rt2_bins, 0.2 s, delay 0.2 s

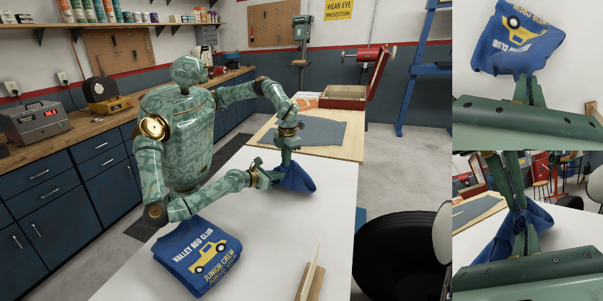R 577 -34 108, 61 76 -20, 78 -62 0, 3. L 590 -9 156, 0 -1 -100, 79 -61 1, 7. Base. Camera 790 -806 631, -46 77 -45, 88 47 -8

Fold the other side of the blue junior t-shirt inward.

0 128 128 128 128 128 128 255 127 128 130 128 128 128 239 128 128 128
